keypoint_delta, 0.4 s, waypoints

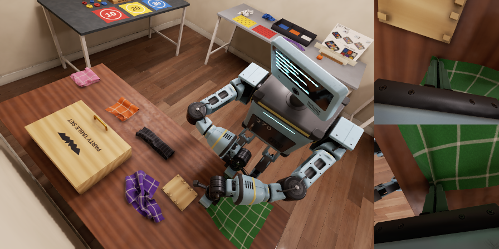R 414 987 481, 0 100 1, -64 0 -77, 2. L 277 987 326, -1 100 0, 64 1 77, 2. Base. Camera 1005, 15 76 63, 98 -19 0

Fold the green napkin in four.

R499498499497500497503500504 L500498500503500503497500497 B500500500
